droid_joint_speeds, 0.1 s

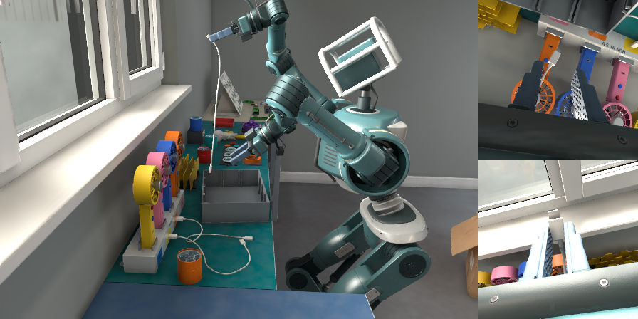R joints 132 18 -69 81 62 -100 58, 501 -76 582, 92 -6 -38, -6 -100 1, 15. L joints 128 10 -109 124 65 -78 -56, 431 -14 203, 78 -5 -63, -3 99 -12, 34. Torso joints 256. Base. Camera 402 1183 631, 1 -94 -34, -100 -2 2

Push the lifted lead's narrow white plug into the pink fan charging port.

[0.01, -0.16, -0.01, -0.12, -0.04, 0.00, 0.04, 1.00, 0.01, -0.35, 0.03, -0.25, 0.03, -0.01, -0.34, 0.69, 0.000, 0.000, 0.000, 0.00]
